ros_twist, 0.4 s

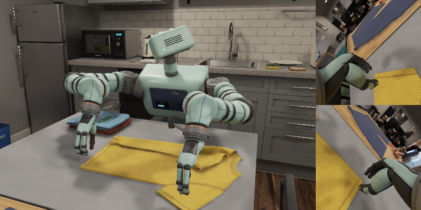R 706 -99 860, -2 0 -100, 100 5 -2, 28, tips 12 19 105, 18 59 105, 3 60 105. L 797 247 861, 0 0 -100, -100 -5 0, 29, tips 13 -19 104, 17 -60 105, 3 -61 105. Base. Camera 1370 388 1242, -90 -34 -28, -35 94 0

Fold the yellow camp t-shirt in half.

right_twist: {linear: {x: 0.023, y: -0.003, z: -0.018}, angular: {x: -0.01, y: -0.03, z: 0.00}}
right_gripper: {position: 0.028}
right_thumb: {thumb_x: 0.000, thumb_y: 0.000, thumb_z: 0.000}
right_index: {index_x: 0.000, index_y: 0.000, index_z: 0.000}
right_middle: {middle_x: 0.000, middle_y: 0.000, middle_z: 0.000}
left_twist: {linear: {x: 0.023, y: 0.002, z: -0.019}, angular: {x: 0.00, y: 0.01, z: 0.20}}
left_gripper: {position: 0.030}
left_thumb: {thumb_x: 0.000, thumb_y: 0.000, thumb_z: 0.000}
left_index: {index_x: 0.000, index_y: 0.000, index_z: 0.000}
left_middle: {middle_x: 0.000, middle_y: 0.000, middle_z: 0.000}
cmd_vel: {linear: {x: 0.000, y: 0.000}, angular: {z: 0.000}}
